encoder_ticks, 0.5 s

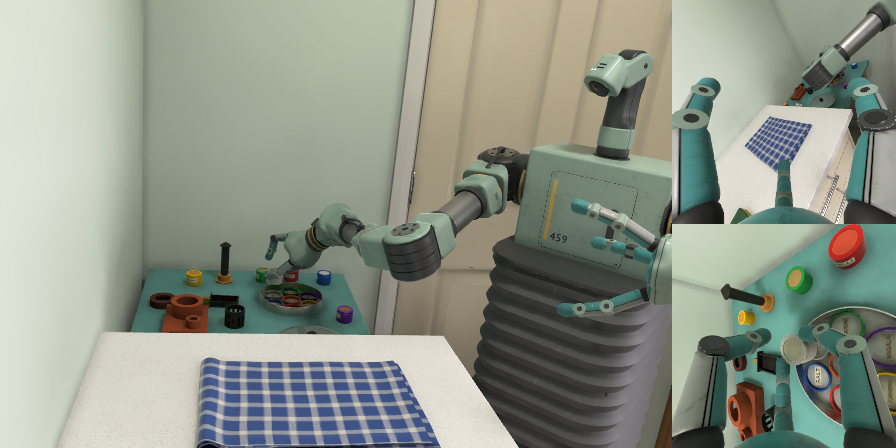R joints 75 -7 105 123 -20 -52 146, 294 -637 885, 3 -76 -65, -3 65 -76, 38, tips 0 -25 145, 25 13 146, -25 13 146. L joints 55 47 -29 106 -70 72 -155, 476 118 1184, 5 -100 -8, -100 -4 -3, 142, tips 0 82 147, 71 -41 147, -71 -41 147. Torso joints 351. Base. Camera 1366 373 1455, -75 -59 -29, -63 77 9
2906,1972,3241,3448,1819,1451,3711,38,0,-25,145,25,13,146,-25,13,146,2669,2586,1722,3249,1255,2862,289,142,0,82,147,71,-41,147,-71,-41,147,351,0,0,2048

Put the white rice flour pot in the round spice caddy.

2890,1973,3252,3434,1832,1461,3712,23,0,-25,145,21,12,145,-21,12,145,2669,2586,1722,3249,1255,2862,289,142,0,82,147,71,-41,147,-71,-41,147,351,0,0,2048
